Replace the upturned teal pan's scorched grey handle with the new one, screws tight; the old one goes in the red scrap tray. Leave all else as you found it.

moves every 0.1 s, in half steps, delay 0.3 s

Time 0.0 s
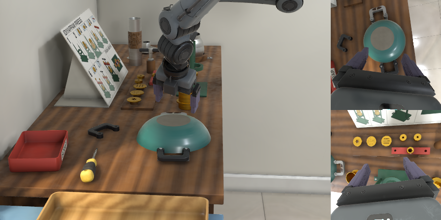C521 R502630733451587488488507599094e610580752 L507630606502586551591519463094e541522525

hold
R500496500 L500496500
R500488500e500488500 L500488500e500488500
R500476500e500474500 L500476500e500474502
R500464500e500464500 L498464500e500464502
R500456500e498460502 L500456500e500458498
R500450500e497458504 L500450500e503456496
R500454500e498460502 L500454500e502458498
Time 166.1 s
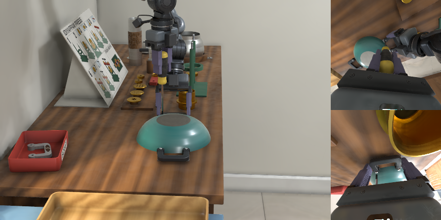C521 R505660660499587450600500498085e481542738 L496622655500600500560500580030e503534583

L500500500499392501500
L500500500500392500500e562530510
L500500500500392500500
L501500499500392500500e577530518
L500500500501392501500e591530521
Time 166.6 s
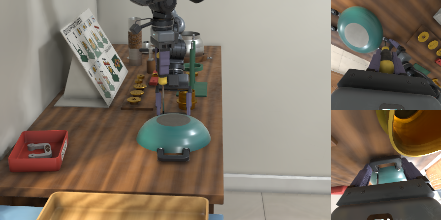C521 R505660660499587450600500498085e481542738 L496622655500600500461500592030e517543584

L501500499499392501500
L501500499499392501500
L499500501501392501500
L500500500501392501500
L500498500500392500500
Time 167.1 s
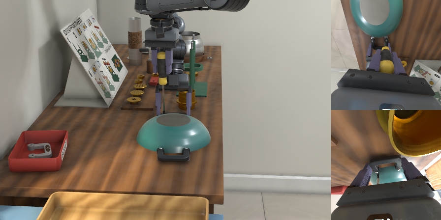C521 R505660660499587450600500498085e481542738 L496622654501600499401501513030e538551589

L500498500500392500500
L499498501500392503500
L499500499499394501500
L500500500500394500500
L500500500501400501500
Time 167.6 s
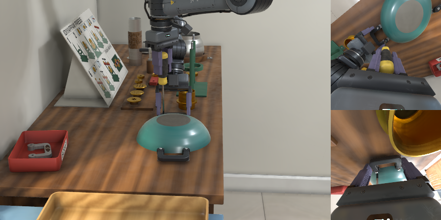C521 R505660660499587450600500498085e481542738 L496622654501600500439501420030e551553589

L500500500501438501500
L500500500500480500500
hold
hold
L501500499
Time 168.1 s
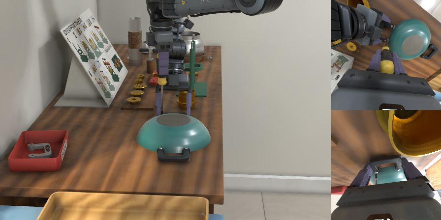C521 R505660660499587450600500498085e481542738 L496622654500600501523501403030e556553588

L503502500499498501500
L503508500499484501500
L500512500500480500500
L499508499500524500500
L499506499500578500500
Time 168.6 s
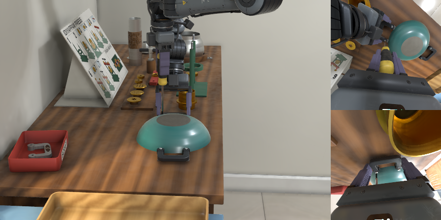C521 R505660660499587450600500498085e481542738 L497622654500600500527500404030e556553588

L499506499500602500500
L499506499500608500500
L499506499501608501500e463498493
L499506499500608503500
L497506500499608501500
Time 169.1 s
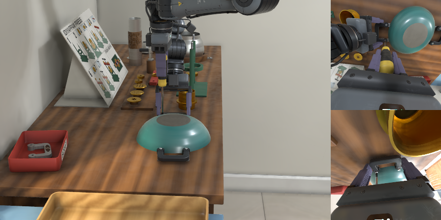C521 R505660660499587450600500498085e481541738 L496623654501600500476500403030e554553588

L497506500499608501500
L499506501500608503500
L500506500501608504500
L499506501500608503500
L499506501501608501500
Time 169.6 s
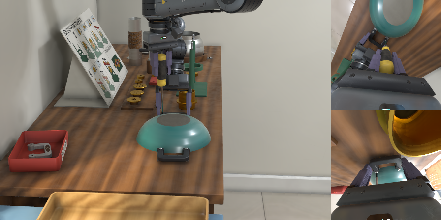C521 R505660660499587450600500498085e481541738 L496623654501600500405501470030e545552589

L500506500501608501500
L500506500503608503500
L501506501501606501500
L503504500501608501500
L504504499501608501500
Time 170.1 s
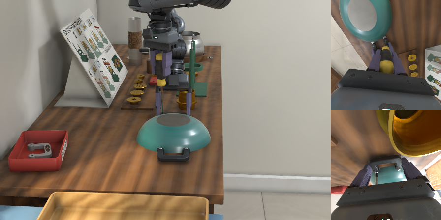C521 R505660660499587450600500498085e481541738 L495623655501600500424501565030e527548586

L504506499501608501500
L503504500500608500500
L504504499500608500500
L504504499501608501500
L503506497500608500500
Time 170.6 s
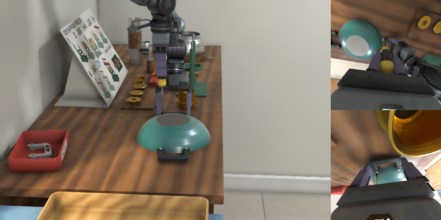C521 R505660660499587450600500498085e481541738 L496623655500600500515500599030e510539583

L502506496499608501500
L503504494499598501500e480480502
L502498496500546500500
L499490499500488500500
L500490500499438501500
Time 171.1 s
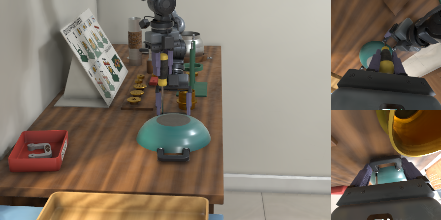C521 R505660660499587450600500498085e481541738 L497623655500600500592500540030e496529585

L500496500500406500500
L500500500500394500500e537530493
L500500497500392500500
L501500501500392500500
L500500500500392500500
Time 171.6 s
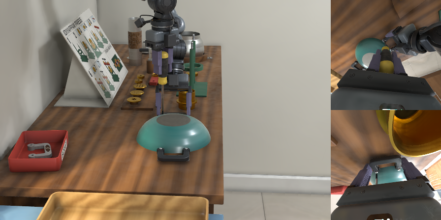C521 R505660660499587450600500498085e481541737 L496622655500600500568500573030e501532583

L500500500499390501500
L501500499499392501500
L500502500500392500500e568536510
L499500499500392500500
L501500499500392500500
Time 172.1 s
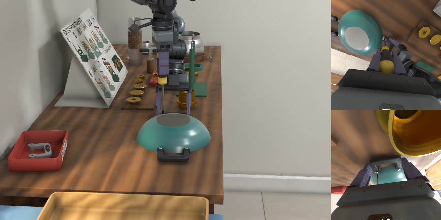C521 R505660660499587450600500498085e481541737 L497622655500600500471500596030e513541583

L500500500500392500500
L501500499500392500500
L500500500499392501500
L500500500499392501500
L500500500500392500500
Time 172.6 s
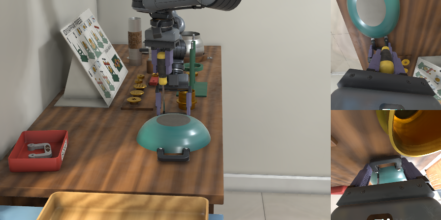C521 R505660660499587450600500498085e481541738 L497622654501600500403500523030e532549586

L499500499501394501500
L499498499500392503500
L500498500499392501500
L501500501501394501500
L500500500501394501500
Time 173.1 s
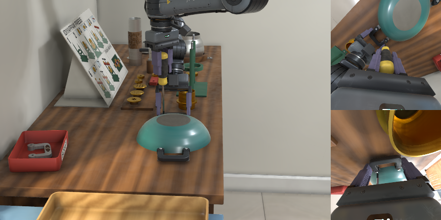C521 R505660660499587450600500498085e481541738 L496622654500600500431500427030e548552589

L499500499500400500500
L500500500500440500500
L500500500499480501500
hold
hold
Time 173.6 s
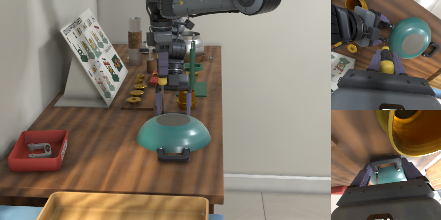C521 R505660660499587450600500498085e481541738 L496622654501600500521500402030e555553588

L499500499503502500500
L499502499503498500500
L499508499500484500500
L500512500500480500500
L500508500500524500500
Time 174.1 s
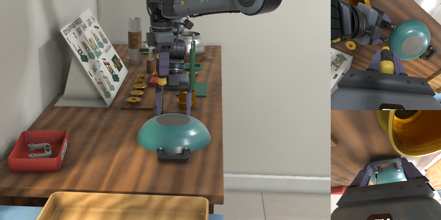C521 R505660660499587450600500498085e481541738 L496622654500600501525501403030e556553588

L500506500500578500500
L499506499500602500500
L499506499500608500500
L500506500500608500500e461498496
L501506501500608503500
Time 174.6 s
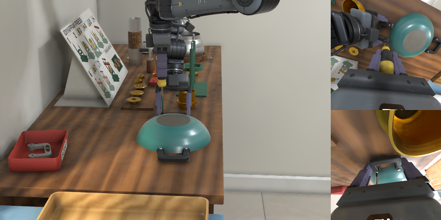C521 R505660660499587450600500498085e481541738 L496623654501600501496501400030e554553588

L500506500500608503500
L499504501500608503500
L499504501500608503500
L499504501500608503500
L500504503500610503500e421480481
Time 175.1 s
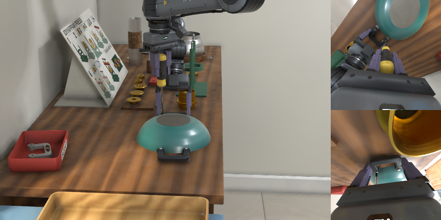C521 R505660660499587450600500498085e481541738 L495623654501600501413502451030e546552589

L501504501500608503500
L500504500501608501500
L500504500501608501500
L501504499501608501500
L503504500501608501500
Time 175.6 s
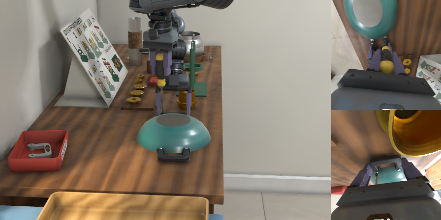C521 R505660660499587450600500498085e481541738 L495623655501600499412501548030e528548587

L503504500500608503500
L503504500500608503500
L503504497501608501500
L503504497500608500500
L503504497499608501500
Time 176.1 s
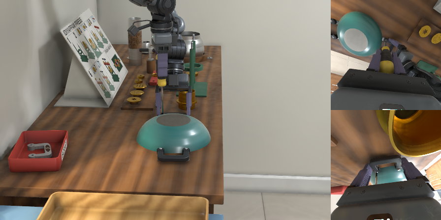C521 R505660660499587450600500498085e481541738 L496624656500600499495501600030e511540584

L503504497499608501500
L503504494500608500500e476478501
L500504494500598500500e492492497
L502496496500546503500
L500490497499486501500
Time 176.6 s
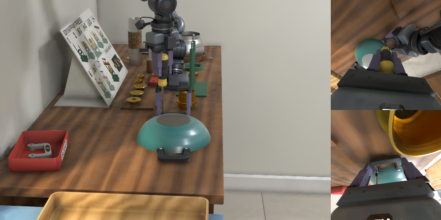C521 R505660660499587450600500498085e481541738 L497624655500600500582500557030e497530585

L499492499500438500500
L500496500500406500500
L501500499500394500500e550540494
L500500500500392500500
L500500497500392500500
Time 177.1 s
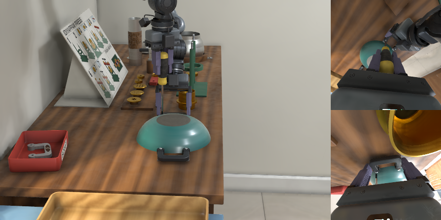C521 R505660660499587450600500498085e481541738 L497622655499600500582500558030e499531583

L499500499499392501500
L500502500500392500500e559534510
L500500500500392500500e570536513
L500500497500392500500
L500500500500392500500
